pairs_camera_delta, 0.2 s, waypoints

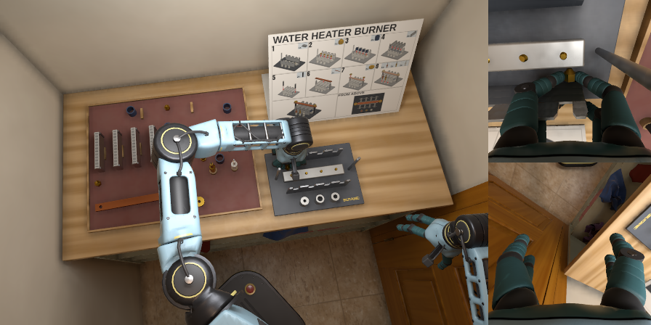R 461 200 925, 0 30 95, -68 -69 22, 112, tips 19 -66 131, 19 66 131, -19 66 131, -19 -66 131. L 130 -7 1103, 0 29 96, -100 7 -3, 11, tips 19 14 131, 19 -14 131, -19 -7 129, -19 7 129. Base. Camera 1077, 0 -30 -95

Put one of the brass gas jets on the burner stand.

R: position x=+0 y=+0 z=+0 | L: position x=+0 y=-2 z=-7 grip=-11 thumb thumb_x=+0 thumb_y=-4 thumb_z=-2 index index_x=+0 index_y=+7 index_z=-3 middle middle_x=+0 middle_y=+2 middle_z=-1 ring ring_x=+0 ring_y=-2 ring_z=-1 | base forward=+0 left=+0 turn_left=+0.0
